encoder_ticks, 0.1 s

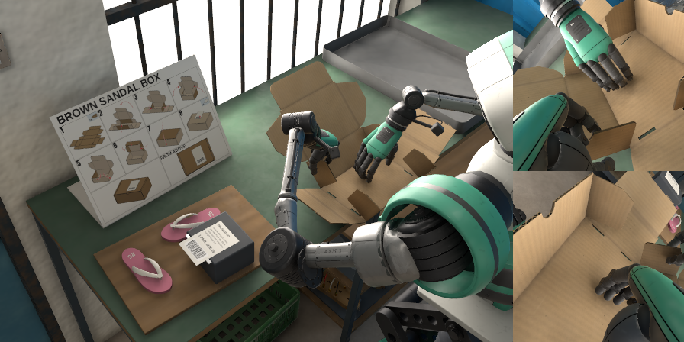R joints 30 55 -38 111 79 -72 -56, 408 -183 843, 9 -11 -99, 1 99 -11, 70, tips 15 4 125, 21 89 126, 4 90 125, -12 90 122, -27 92 108. L joints 53 22 -51 92 69 -76 -40, 478 -21 902, 9 3 -100, -2 100 3, 15, tips 15 -25 124, 15 -67 125, 6 -44 74, -10 -40 66, -22 -39 59. Torso joints 278. Base. Camera -189 792 1867, 54 -48 -69, -66 -75 1
2389,2673,1615,3309,2952,1234,1413,70,15,4,125,21,89,126,4,90,125,-12,90,122,-27,92,108,2648,2303,1462,3100,2831,1187,1592,15,15,-25,124,15,-67,125,6,-44,74,-10,-40,66,-22,-39,59,278,0,0,2048

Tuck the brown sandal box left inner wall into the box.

2391,2666,1601,3303,2929,1231,1420,75,15,4,125,22,99,124,4,89,125,-12,90,122,-28,92,108,2649,2301,1463,3095,2832,1187,1590,11,15,-28,124,15,-64,125,6,-44,74,-10,-39,66,-21,-38,58,277,0,0,2048
